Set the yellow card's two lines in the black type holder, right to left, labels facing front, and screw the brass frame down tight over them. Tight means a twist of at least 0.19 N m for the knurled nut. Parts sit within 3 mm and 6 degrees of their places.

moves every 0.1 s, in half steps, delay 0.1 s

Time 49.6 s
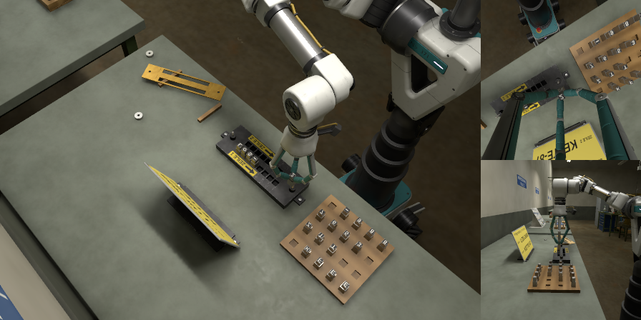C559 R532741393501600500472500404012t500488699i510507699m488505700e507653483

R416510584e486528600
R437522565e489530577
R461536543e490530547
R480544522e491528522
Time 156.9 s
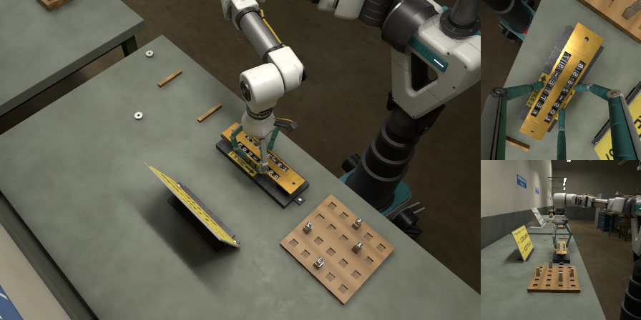C559 R516756411502600499427500431066t500454700i530519699m470520699e499682502

hold
hold
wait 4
R502502501
R502508501
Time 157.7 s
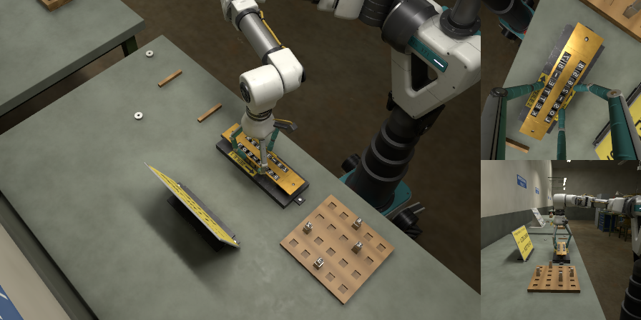C559 R516756411502600499427500431066t500454700i530519699m470520699e499683502

R504514502
R504512500
R503508499
R503502499
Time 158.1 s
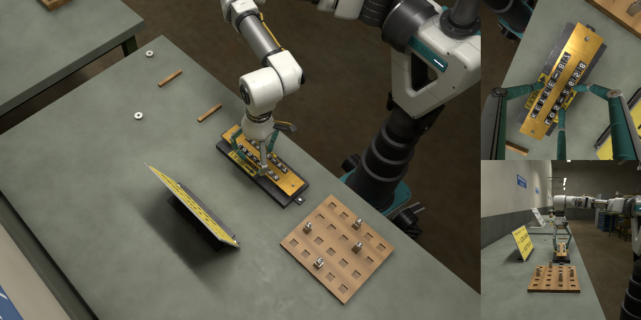C559 R516759411502600499427500431066t500454700i530519699m470520699e499684502

Rt500517497i500490498m499490499
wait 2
Rt500520497i497487499m501487499
R503498499t500516498i496492499m503492499
Rt500505500i499497500m500497500
Rt500499500i501500500m499500500
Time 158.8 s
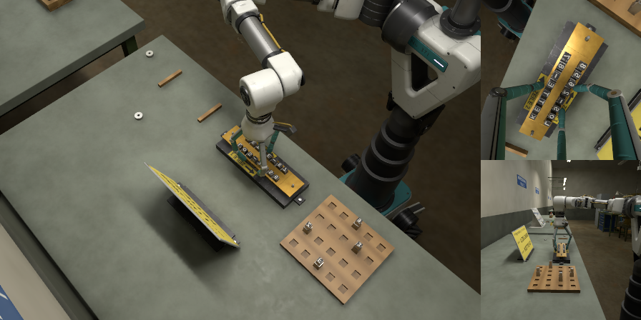C559 R516760411502600499427500431065t500454699i529520699m470520699e499684502

Rt500499500i502500500m498500500
Rt500499500i503501500m497501500
Rt500498500i503501500m497501500
Rt500495500i508503500m492503500
Rt500490500i515506500m486506500
Rt500493500m488505501
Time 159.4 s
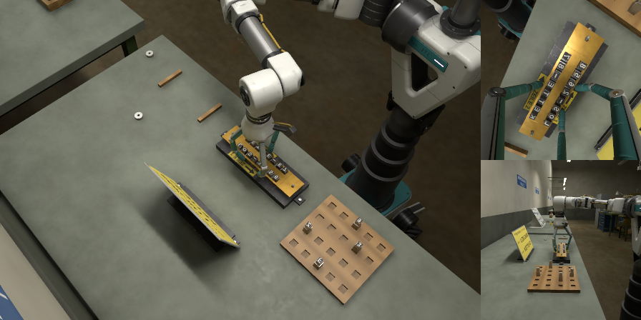C559 R516760411502600499427500431080t500448699i536523699m463523699e499684502

Rt500498500i507503501
Rt500503500m497501500
Rm499500500
hold
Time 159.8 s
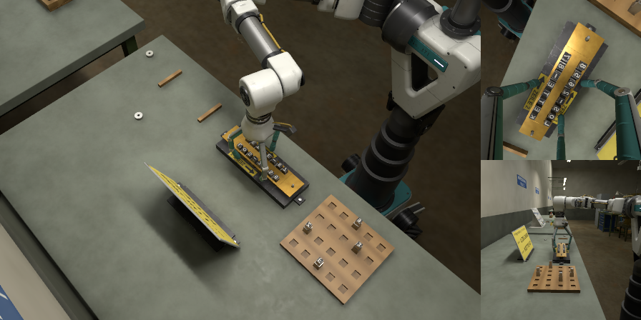C559 R516760411502600499427501431097t500444699i547527700m454527700e499684502

hold
R503482499
R503466499
R503448499
R504446500
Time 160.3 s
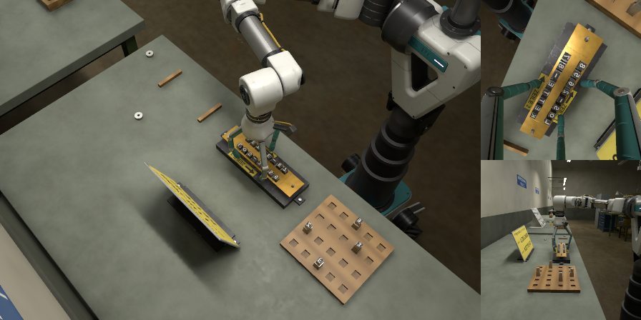C559 R515757411502600499427500431096t500445699i547527700m453527700e499682502

R504460500
hold
hold
R503496499
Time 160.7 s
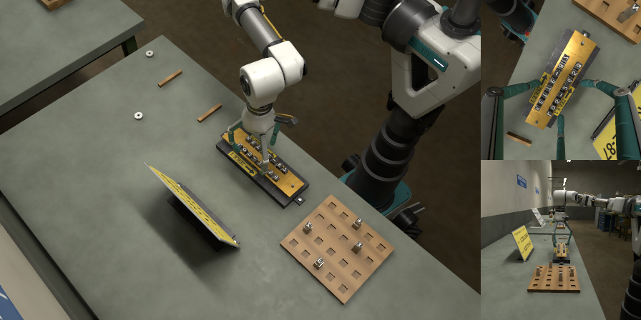C559 R516751411502600499427500431096t500445699i547527700m453527700e500680502

hold
hold
R490494515t500506500i495497500m505497500
R474492534500498500500t500511500i491494500m510494500
R453492564500492500500t500512500i490494500m510494500e513500578
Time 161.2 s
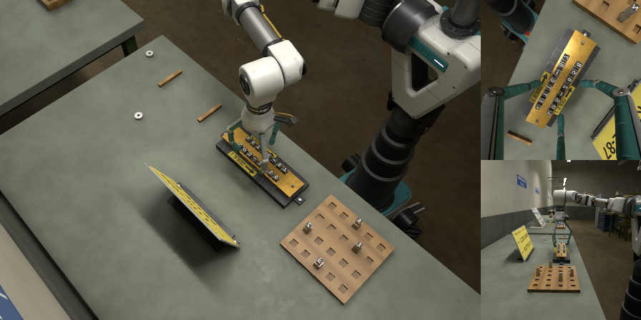C559 R515751412502600499427501431089t500449699i544525700m456526700e500680503

R436494584500480500500t500512500i490494500m510494500
R424496601499462502500t500512500i489494500m510494500
R417498609499446502500t500512500i489494500m510494500
R414498611500436500500t500501500i498499500m502499500
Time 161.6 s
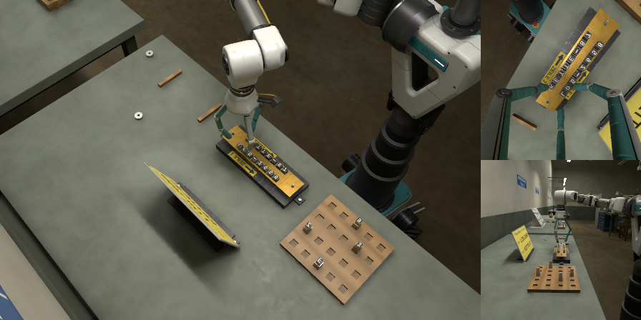C559 R504750426502600498437500422056t500466700i530517700m470517700e502681516

R413498613502432501500t500506499i492495498m508495498
R414498611502430501500t500503500i497498500m502499500
R414498611501428503500t500505500i496498500m504498500e539508579
R414498611501428503500t500503500i496498500m504498500e538510572
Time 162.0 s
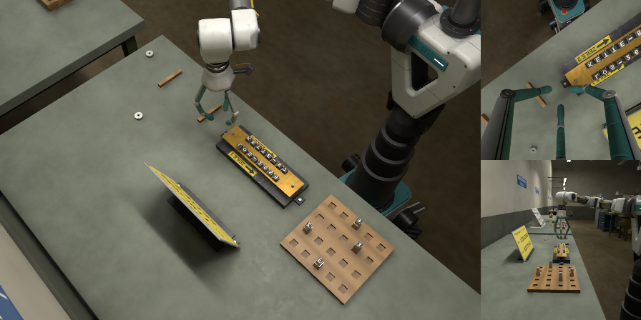C559 R489750444502600499471500404042t500472699i523513699m476514699e508684532

R414496611501428503500t500509498i488493497m512493497e537508565
R414496611501430503500t500500501i501500500m500500501e533512554
R414496611501430503500t500497501i505503501m496502501e532510549
R415496614501430503500e530506544
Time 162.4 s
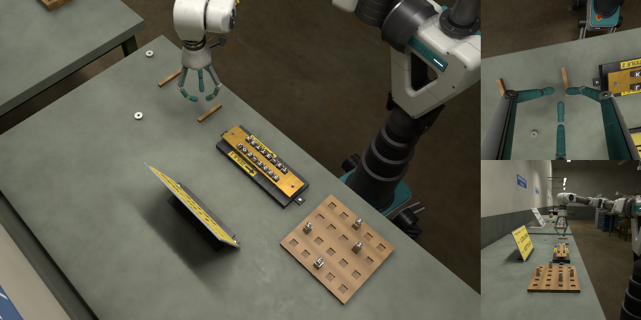C559 R472750465502600500516499401036t500475700i521512699m479512699e515686546

R415498614501428503500
R413498613501428503500
R414498611501428503500
R416496612501428503500
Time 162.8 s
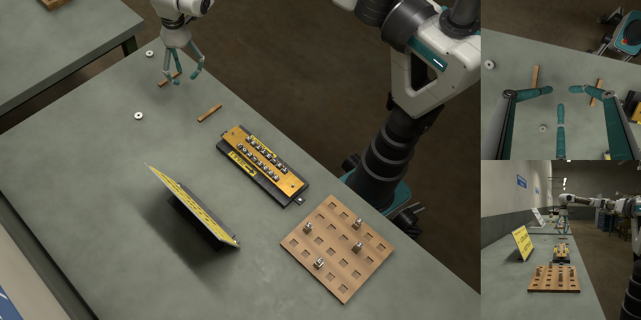C559 R457750484501600500553499415040t500474700i523513699m477513699e519687551

R416496612501428503500
R416496612501428503500
R414498611501430503500
R415500610501438503500
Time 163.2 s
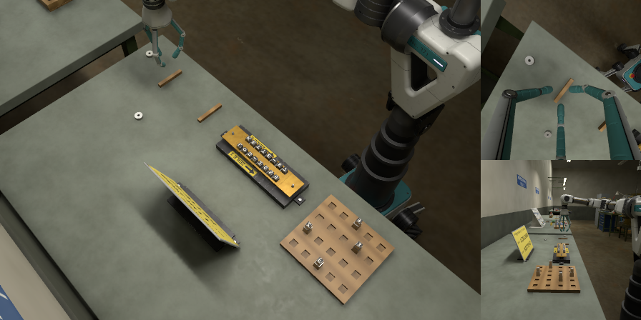C559 R443750503501600500582499443040t500474700i523513699m477513699e520688552

R420504603499448502500e482496478
R435518586501466503500e484498479
R452534566501482503500
R474542539
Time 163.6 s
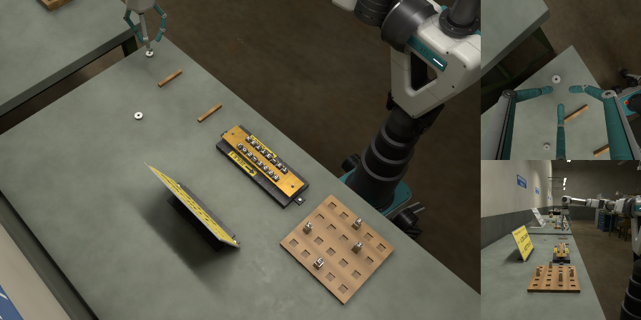C559 R430753518501600499593499464040t500474700i523513699m477513699e517688549

R489542517
R498526504
hold
hold
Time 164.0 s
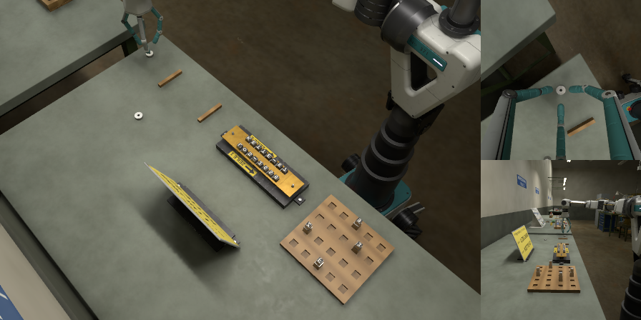C559 R428759520500600500593500464040t500474700i523513699m477513699e517689549

R505498498
hold
hold
hold
R504510497
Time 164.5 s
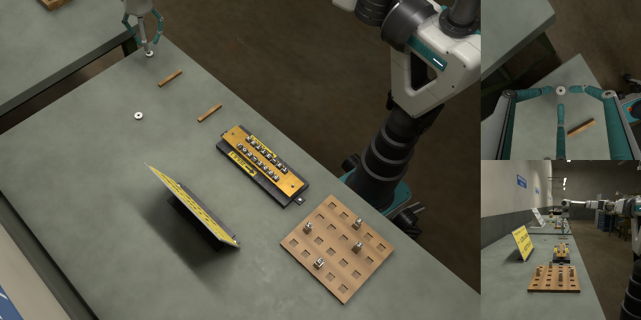C559 R428759520500600500593500464040t500474700i523513699m477513699e517689549

R504522497
R504532497
R504534497
R505530498
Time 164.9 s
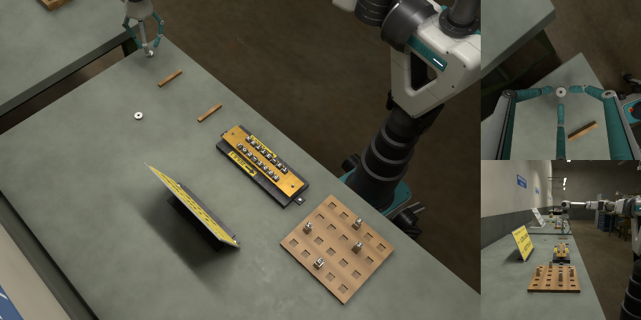C559 R428764520500600500593500464040t500474700i523513699m477513699e517690549

R504526497
R504516500
hold
hold
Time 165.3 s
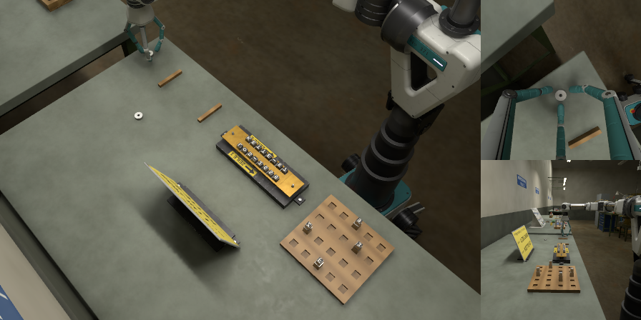C559 R429768520500600500593500464040t500474700i523513699m477513699e517691549

hold
Rt500503500i498499500m502499500
Rt500505500i496498500m504498500
Rt500505500i496498500
Rt500505500i496498500m504498500
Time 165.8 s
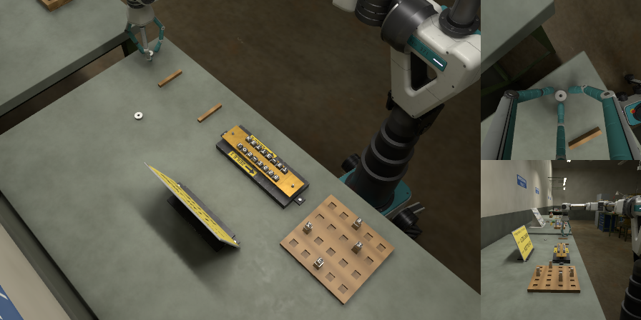C559 R429768520500600500593500464032t500478700i519511699m481511699e517691549

Rt500505500i496498500m504498500
Rt500505500i496498500m504498500
Rt500505500i496497500m504498500
Rt500501500i496497500m504498500
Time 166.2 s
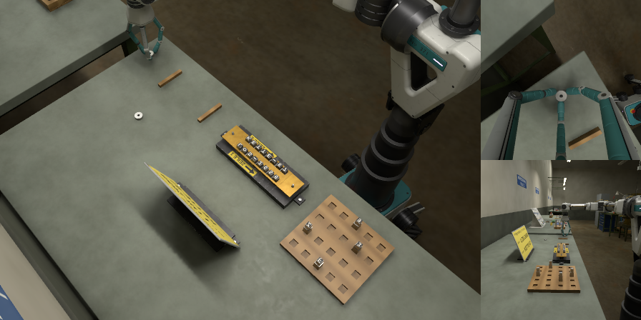C559 R429768520500600500593500464023t500484700i516509700m484510700e517691549

Rt500504499i496497499m504497499
Rt500508497i491495496m509494496
Rt500510497i490495496m510494496
Rt500509497
